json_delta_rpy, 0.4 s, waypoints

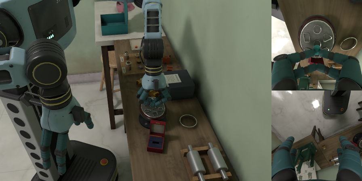R 353 -343 263, 0 0 -100, 0 100 0, 112, tips 19 -66 131, 19 66 131, -19 66 131, -19 -66 131. L 462 10 91, 11 -22 -97, 89 45 0, 7, tips 19 12 109, 19 -12 109, -19 -6 107, -19 6 107. Base. Camera 620 -629 717, -26 72 -64, 95 32 -1

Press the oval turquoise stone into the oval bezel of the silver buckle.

{"right": {"position": {"x": 0.0, "y": 0.1, "z": 0.0}, "rotation": {"roll": -0.1, "pitch": -0.1, "yaw": 0.0}}, "left": {"position": {"x": 1.1, "y": 3.1, "z": -11.4}, "rotation": {"roll": 0.1, "pitch": 0.0, "yaw": 0.5}, "grip": 0.00, "thumb": {"thumb_x": 0.0, "thumb_y": -4.9, "thumb_z": -3.1}, "index": {"index_x": 0.0, "index_y": 8.8, "index_z": -5.9}, "middle": {"middle_x": 0.0, "middle_y": 4.3, "middle_z": -3.1}, "ring": {"ring_x": 0.0, "ring_y": -4.8, "ring_z": -3.2}}, "base": {"forward": -0.2, "left": 0.2, "turn_left": 0.0}}
